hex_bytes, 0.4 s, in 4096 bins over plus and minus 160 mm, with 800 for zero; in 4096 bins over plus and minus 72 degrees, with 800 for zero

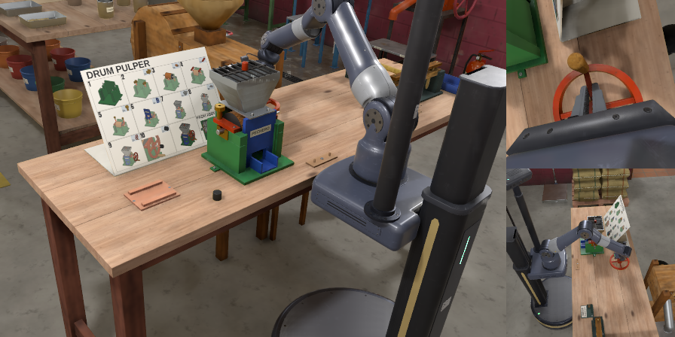R 35 715 1631, -29 90 -34, -71 4 70, 10. Base. Camera 775, 3 51 86, 100 -6 0

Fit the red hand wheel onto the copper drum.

84D6C36DD810895AB4FFF800800800
